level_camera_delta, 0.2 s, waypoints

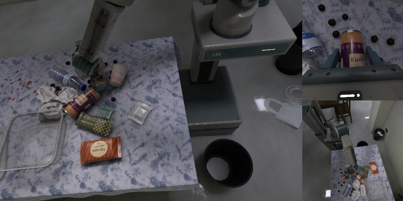R -330 610 511, -30 81 50, 87 1 50, 67. Camera 1397, -9 87 49, 99 11 0

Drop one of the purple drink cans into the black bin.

R499507502500500500500
